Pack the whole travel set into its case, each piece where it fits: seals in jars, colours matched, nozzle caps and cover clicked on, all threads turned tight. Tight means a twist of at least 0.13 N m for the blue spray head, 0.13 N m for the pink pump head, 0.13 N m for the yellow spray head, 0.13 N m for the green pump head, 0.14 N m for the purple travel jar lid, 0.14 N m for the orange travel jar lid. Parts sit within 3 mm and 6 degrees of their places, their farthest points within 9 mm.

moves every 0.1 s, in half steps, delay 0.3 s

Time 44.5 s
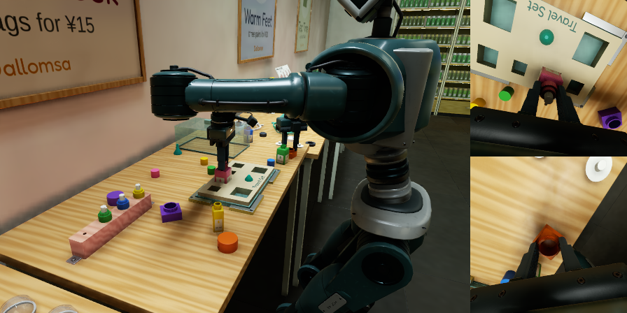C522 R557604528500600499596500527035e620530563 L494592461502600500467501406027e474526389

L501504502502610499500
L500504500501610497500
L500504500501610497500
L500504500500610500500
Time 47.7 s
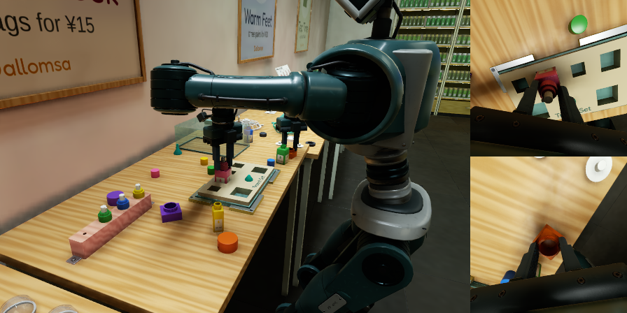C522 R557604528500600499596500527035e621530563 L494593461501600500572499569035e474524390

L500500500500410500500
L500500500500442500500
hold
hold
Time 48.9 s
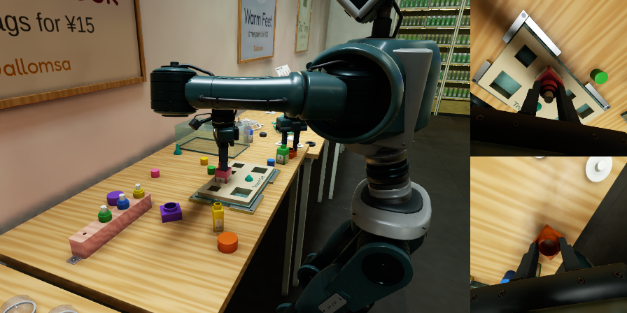C522 R557605528500600499596500527035e621530563 L494593461502600500481500598027e474525389

L500504500500590500500
L500504500500590500500e500494500
L500504500500588500500
L500504500500582500500
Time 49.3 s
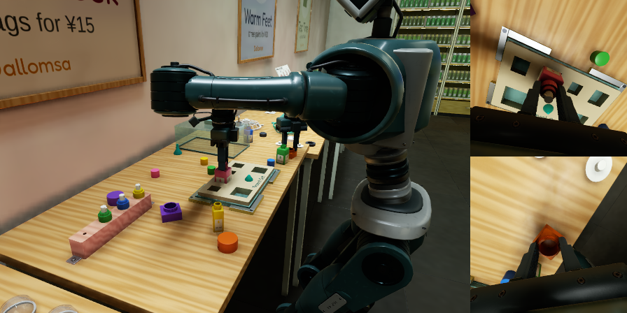C522 R557604528500600499596500527035e621530563 L494593461501600500526499596027e474525389

L500504500500574500500
L501504502500572500500
L501504502500570500500
L501504502500572500500
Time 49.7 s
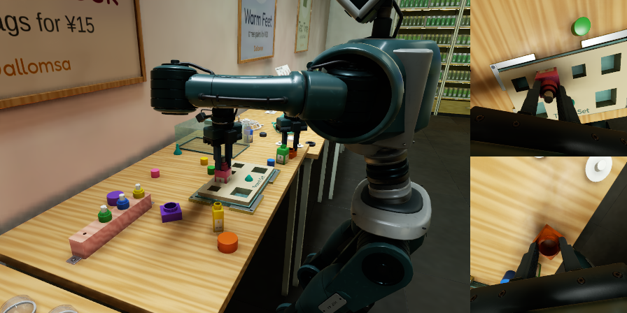C522 R557605528500600499596500527035e621530563 L494593461501600500580499561027e474524389

L502504499500566500500
L502504499499544498500
hold
hold
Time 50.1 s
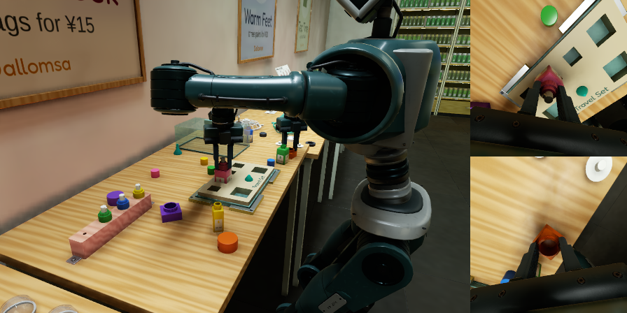C522 R557605528500600499596500527035e621530563 L494593461501600500599499512028e474524390

hold
L500500500500500500500
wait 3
R500478500500498500500 L500500500500500500510
R500452500500496500500 L500496500
R496428493502494499500 L500478500500494500500
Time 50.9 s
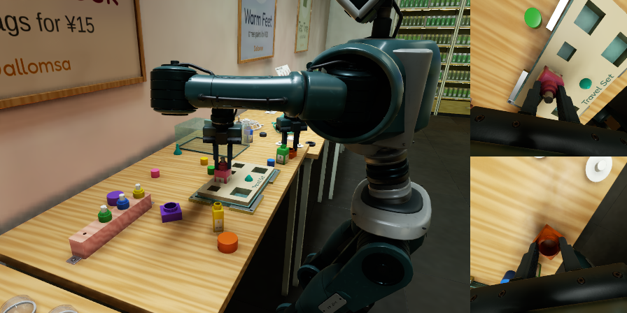C522 R557605528500600499596500527035e621530563 L494593461501600500600499494027e474524389

R490416485502494499500 L501458497500484500521
R476418465500492500500 L490442485500474500500
R461432446499492498500 L476440468500468500500
R450460429499492498500e396482506 L459468445500464500500
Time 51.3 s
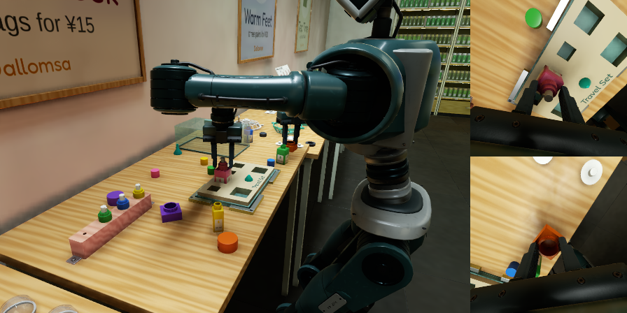C522 R557595528500600499596500529035e622528563 L494591461501600500600499496037e474523389

R443486422500492500500e385482499 L444502426500462500500
R443502417498492501500e381492487 L437516418498462501500
R442510415498492501500 L439518417498462501500
R441514416498492501500 L440518419498462501500
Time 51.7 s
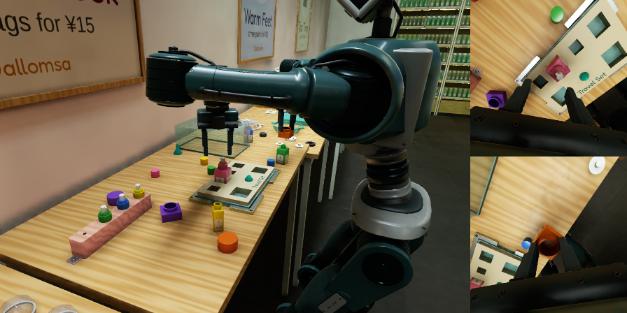C522 R549581517501600499594500535035e606524564 L489580454501600501598499519058e475518380

R442516418500492500500 L442520418498462501500
R444518419501492502500 L440520419498462501500e526508431
R449522423499492503500 L445524425500464500500e526506443
R460534444498492501500 L459536445501470502500e518510463
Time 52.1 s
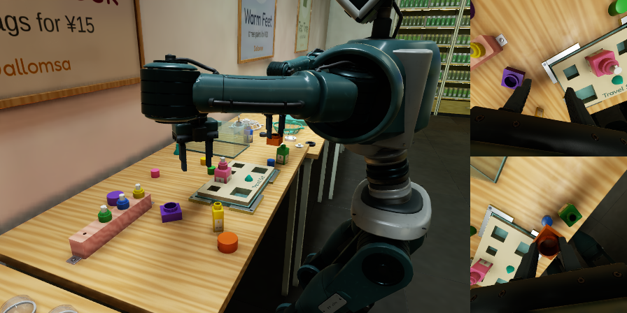C522 R536582499501600499591500541035e579523559 L475584436501600500588499547058e478521361

R475544466498494501500 L474546464498474501500
R488538486498496501500 L489540483498484501500
R498528496 L498528496500492500500
R500522500 L500522500
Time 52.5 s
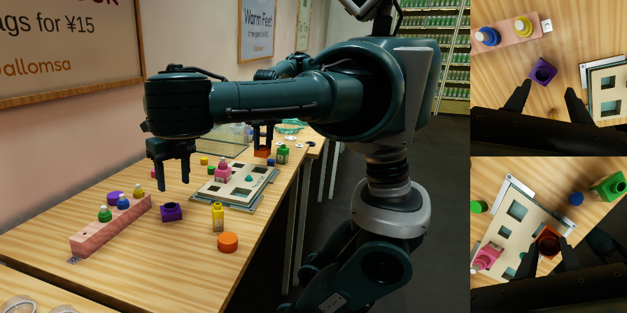C522 R525588483501600500589500546035e560526548 L463590420500600501572499569058e484523349

R500518500 L498518501
R500510500 L501510502
hold
hold
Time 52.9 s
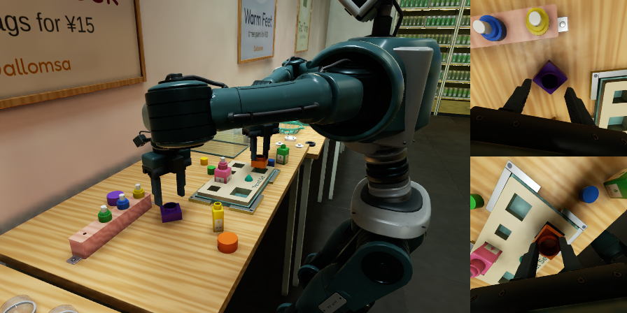C522 R523595481500600499588500548035e558530547 L462597418501600500566500575058e484526348

L500500500
R501500502 L498500501500500500490
R503504501 L498504501
R502508499501502502500 L499508503
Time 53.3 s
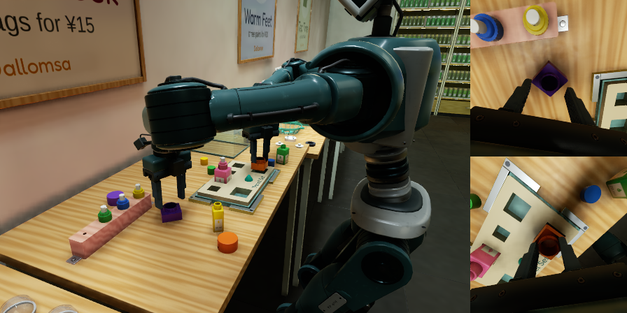C522 R523596481500600499588500548035e558531546 L462599418501600500566500575058e484526349

R502510499 L497510504
R502510499 L497512504
R500510500 L499512503
R500510500 L501512502
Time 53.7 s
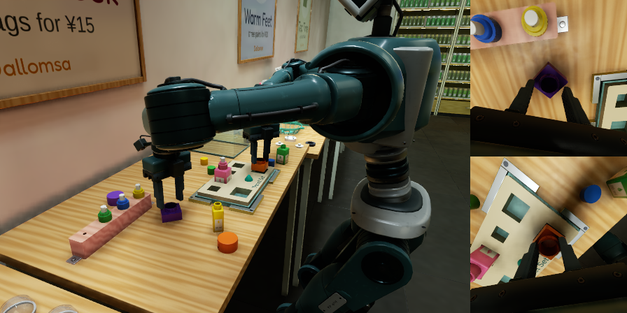C522 R524597481500600499588501547035e558531547 L461600418501600500566500575048e484527349

R500510500 L500510500
R500510500 L500510500500500500482
R500508500
R500508500
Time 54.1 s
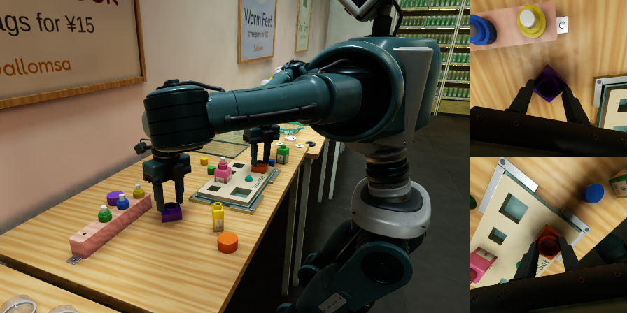C522 R524600481500600499588501547035e558533546 L461602419501600500566500575048e483527350

R500510500
R500510500
R500510500
R500508500 L500500500501500502494
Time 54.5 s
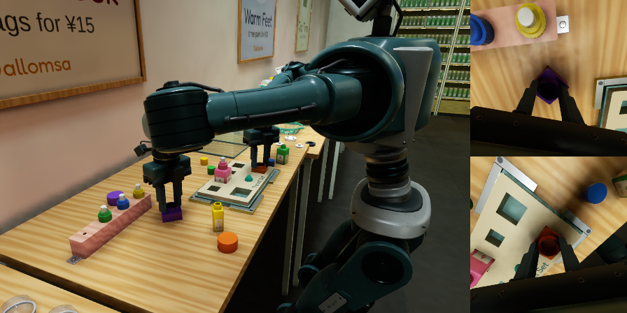C522 R524602481500600499588501547035e558534546 L461603419501600500566500575035e483528350

R500504500
R500502500
hold
hold
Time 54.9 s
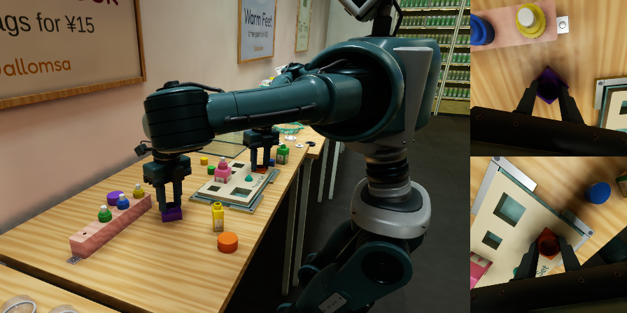C522 R524603481500600499588501547035e558535546 L461603419500600500566500575035e483528350

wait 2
R500502500500500500510 L503476501500506500500
R500498500 L510454506499514498500
R503478501500494500500 L537450518499524498500
R507454508500486500513 L566458533500532500500
R523442530500480500500 L584466541500536500500
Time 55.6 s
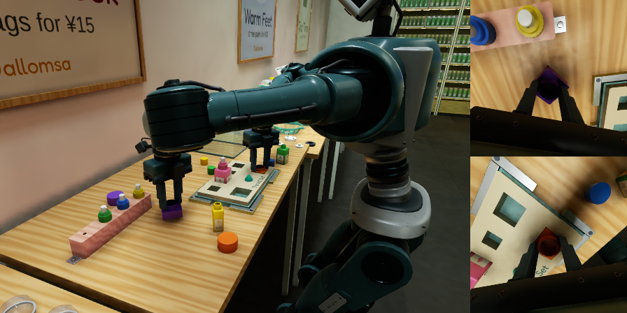C522 R524603481500600499588500547042e558535546 L462600419500600500569500573035e483527350

R542442557500474500500 L593474545500538500500
R554450573500472500500 L594478547500538500500
R558458578502472499500 L594478547499538498500e479478553
R559462579502470499500 L593478545499538498500
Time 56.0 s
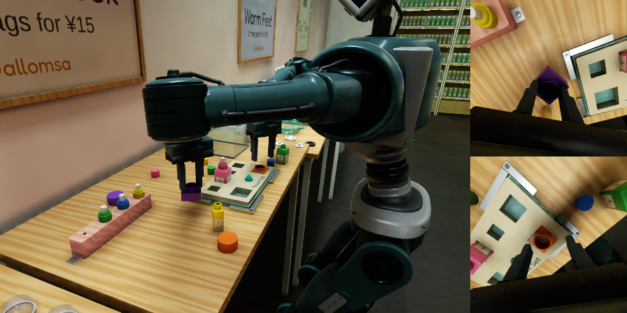C522 R527594485500600499582501557058e561530549 L477591426500600500585500553035e482525352

R558466578500470500500 L587484543499536498500
R549490564499476498500 L571506534501532497500
R538516548501480497500 L549528523502526499500
R519526526502486499500 L526532513502518499500
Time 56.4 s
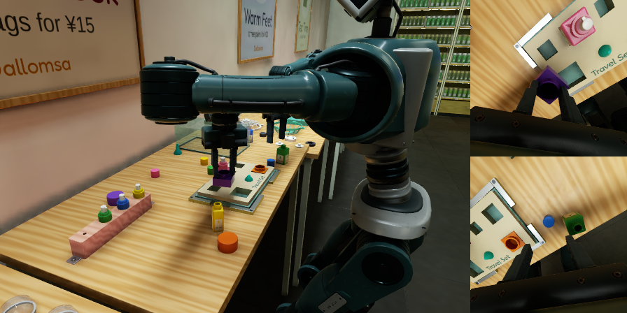C522 R540584503499600499567501574058e583524560 L498587436500600499596500526035e478521364

R507528508502492499500 L509528504500510500500
R500526500e494504501 L502524499
R499520498 L499520498
R500510500 L498510501
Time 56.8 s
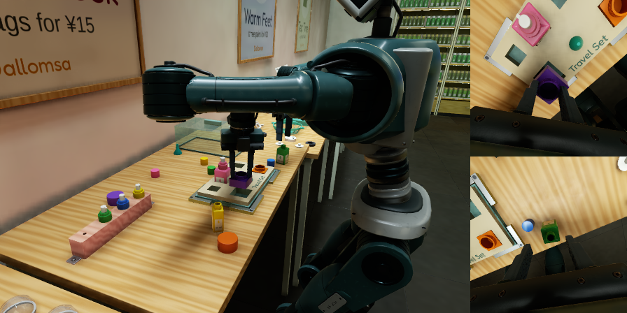C522 R547587511500600499557501583058e600525564 L507592441500600500600500509035e475523374

hold
L500500500
hold
R500500500500500500490
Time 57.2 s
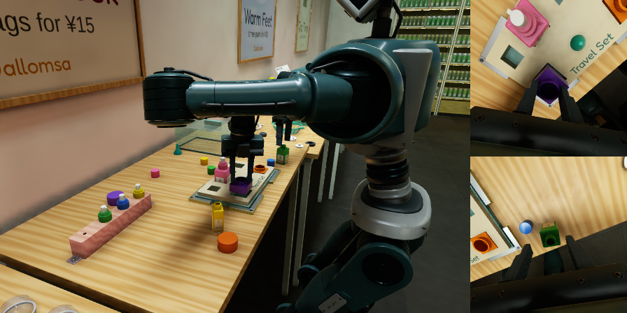C522 R547590511500600499556500583058e599526564 L507595441500600500600500509035e475526375

R499504503500502500500 L500504500499498498500
R499510503 L501508502501494497500
R499512503500504500500 L501508502502494499500
R501510502 L500508500
R502510504 L502508499
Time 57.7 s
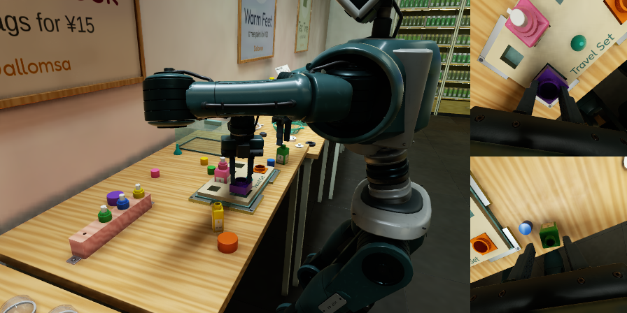C522 R547591511500600500556500583048e599526564 L507596441501600499600499510035e475526375

R499512503 L500508500e499496503
R498512501 L500506500
R500510500 L500506500
R502510499 L500508500
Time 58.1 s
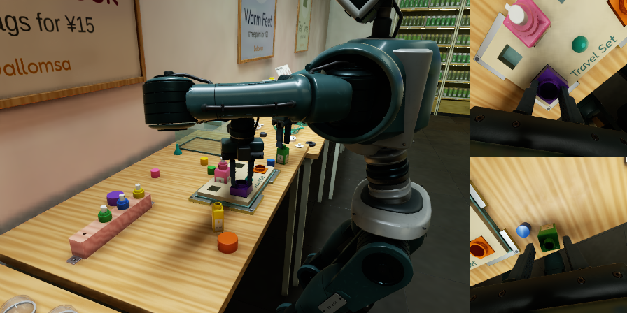C522 R547594512500600500558500582048e600527564 L507598441501600500599499512035e475527375

R500512500 L500508500
R500512500 L500508500
R500512500 L500508500
R500512500 L500508500
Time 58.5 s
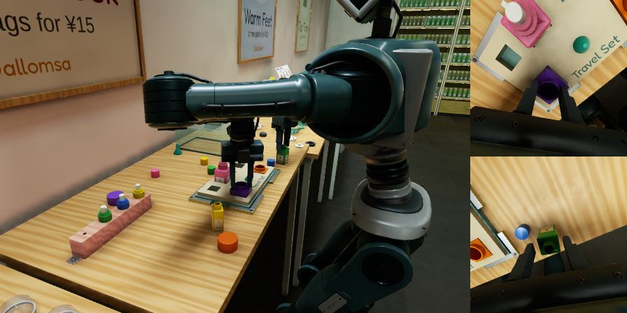C522 R547596512500600500558500582048e599528564 L507599441501600500599499512035e475527375

R500510500 L500508500
R500510500 L500508500
R500512500 L502508499
R500510500 L501506502
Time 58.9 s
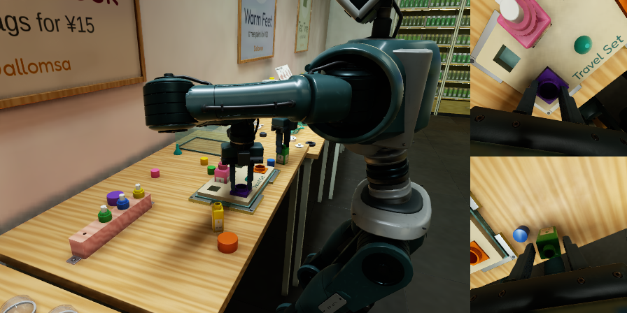C522 R547599512500600500558500582048e599530564 L507601441501600500599499512035e475528375

hold
R500502500 L500502500
R500502500500500500482
R500500500
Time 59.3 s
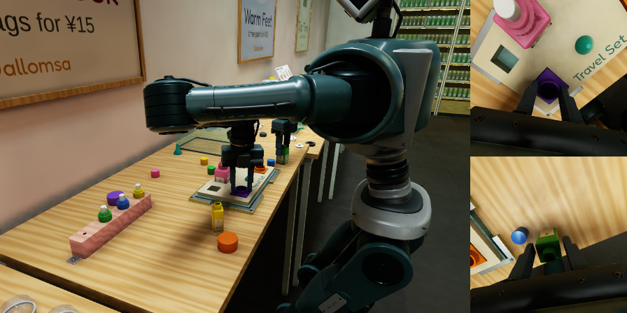C522 R547601512500600500558500582048e599531564 L507602441501600500599499512035e475529376

hold
hold
hold
hold
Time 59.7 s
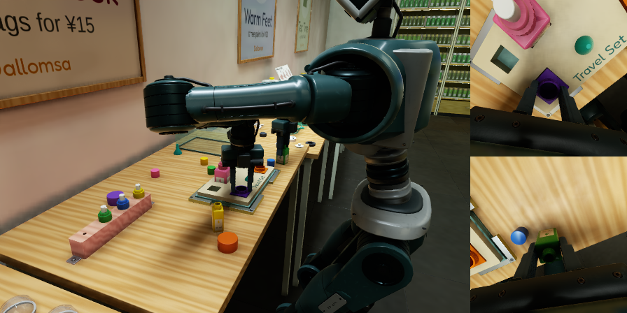C522 R547601512500600500558500582035e599531564 L507602441501600500599499512035e475529376

R497476499500498500494 L500502500500500500510
R493452495500496500500 L500498500500496500500
R473440485500494500500 L499482498500480500500
R452438474500490500500 L496460493500462500503
R430454463500488500500 L488448474500444500500
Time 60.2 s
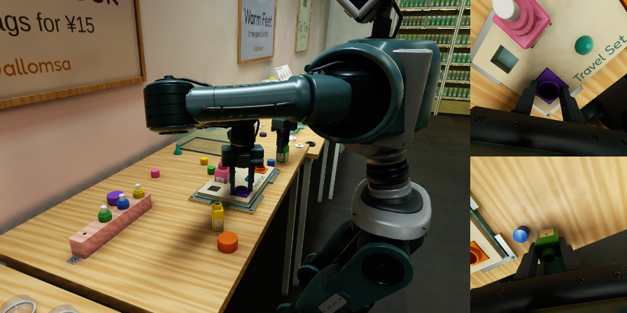C522 R547597512500600500557500582035e599530564 L507602441501600500599499512043e475529376

R413474454500488500500 L481446453500428500500
R409484450500488500500 L475454434500420500500
R410486451501488502500e402480453 L469462423500418500500
R411486453501488502500 L468466420500416500500
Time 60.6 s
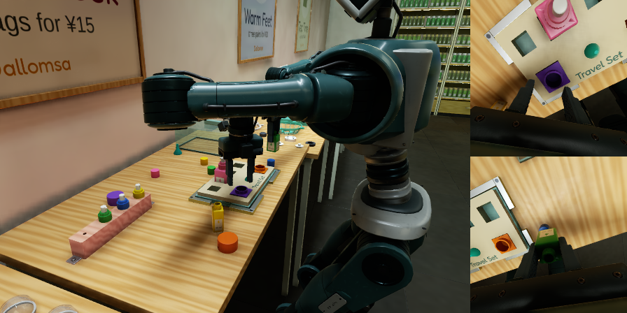C522 R535586506500600499551500586035e587525562 L506593437501600500590500545048e476526371

R413492454501488502500 L468468420501416502500
R434514463501490502500 L470472421498418501500
R455532477501492502500 L470474425498422501500
R478536489 L477498442498434501500
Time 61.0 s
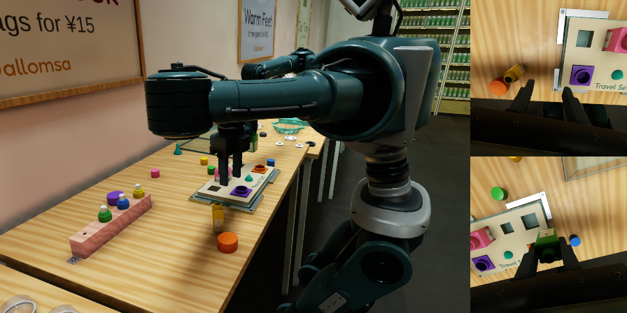C522 R514583495501600500542500591035e565522552 L499585420501600501545499589048e483522350

R494530497498498501500 L486524462500446500500
R501524502 L492532481500466500500
R501518502 L497526495498484501500
R500510500 L499522498498494501500
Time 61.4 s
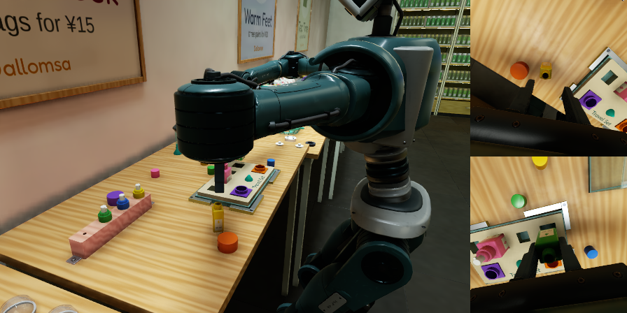C522 R506589490500600501538499593035e555525545 L493582406500600500491500600048e496523332

R500504500 L500518500500498500500
L500510500
hold
hold
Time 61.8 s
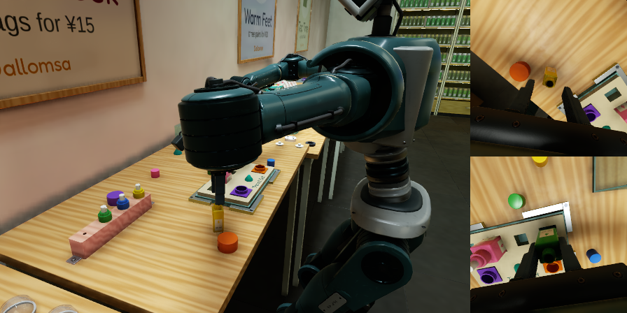C522 R506593491500600500538500593035e556527545 L493588404500600500479500598048e498525330

L501500502500502500490
R500502500501498502500 L501504502
R499506503 L499510503500502500500
R499508503500498500500 L499512503500502500500
R500508500500498500500 L499512503500502500500
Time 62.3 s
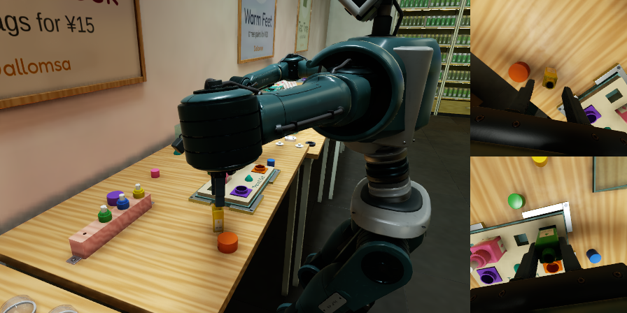C522 R506593491500600500538500593035e556527545 L493589404500600500479500598046e498525330

R500508500 L499510503500502500500
R500508500 L498510501500502500500
R500508500 L500510500
R500508500 L500512500
